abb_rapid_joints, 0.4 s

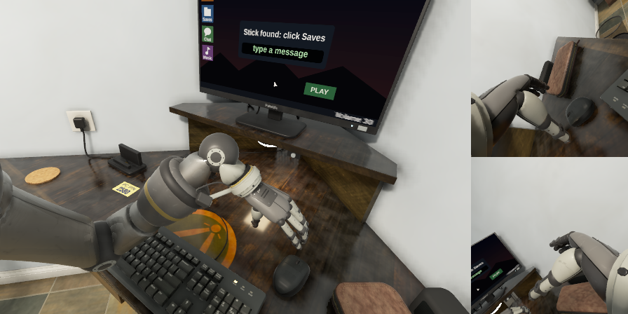R joints 35 26 -19 140 28 -43 90, 556 -28 1099, 27 96 -5, 94 -25 22, 81, tips 13 -10 103, 18 89 104, 3 90 105, -11 90 102, -24 88 86. L joints 31 26 16 121 53 -89 -43, 583 288 908, 32 7 -95, -65 74 -16, 81, tips 13 11 103, 18 -89 104, 3 -90 106, -11 -90 102, -23 -87 86. Torso joints 182. Camera 420 -1 1265, 20 84 -50, 98 -20 6
T_ROB_R: MoveAbsJ [34.9,26.2,-18.9,140.4,27.6,-42.6,89.6], vmax, fine, tool0;
T_ROB_R: g_MoveTo 80.6;
T_ROB_R: Set_thumb [12.5,-10.3,103.3];
T_ROB_R: Set_index [17.8,89.0,104.3];
T_ROB_R: Set_middle [3.3,89.6,105.3];
T_ROB_R: Set_ring [-10.6,89.9,102.2];
T_ROB_R: Set_little [-23.7,87.8,85.8];
T_ROB_L: MoveAbsJ [30.6,25.6,15.9,121.5,52.8,-89.3,-42.9], vmax, fine, tool0;
T_ROB_L: g_MoveTo 80.6;
T_ROB_L: Set_thumb [12.9,10.6,103.2];
T_ROB_L: Set_index [17.8,-88.9,104.1];
T_ROB_L: Set_middle [3.2,-89.8,105.6];
T_ROB_L: Set_ring [-10.8,-90.0,102.1];
T_ROB_L: Set_little [-23.4,-87.3,86.1];
Set_torso [182.4];

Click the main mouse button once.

Stop;
